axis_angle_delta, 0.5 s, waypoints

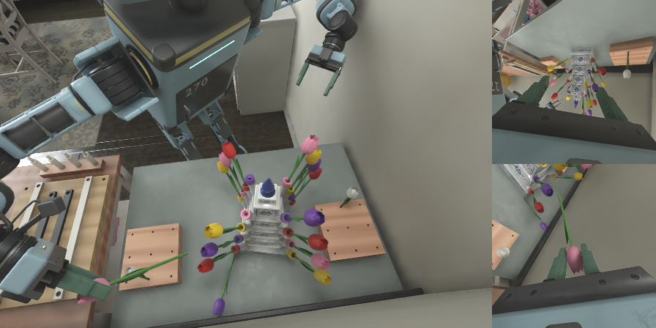R 454 -531 414, 67 28 -69, 68 14 72, 27. L 372 228 306, 14 -81 -57, 99 17 1, 90. Base. Camera 666 -377 853, -39 36 -85, 72 69 -3

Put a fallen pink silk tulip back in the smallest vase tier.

right position: -1.4 9.0 6.0; rotation: -0.56 -0.26 0.79 33.5; gripper: 2.5
left position: 0.0 0.0 0.0
